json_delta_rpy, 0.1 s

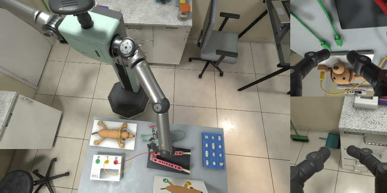R -226 -553 255, -75 -39 -53, -47 88 1, 23, tips 0 -21 145, 23 103 129, 0 19 147, -23 102 129. L 472 506 65, -1 -58 -81, 100 -1 -1, 23, tips 0 21 145, 23 -100 132, 0 -20 147, -23 -103 129. Base. Camera 504 536 1263, -29 -16 -94, -37 93 -4

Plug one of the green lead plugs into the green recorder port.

{"left": {"position": {"x": 0.2, "y": 0.5, "z": -0.7}}}
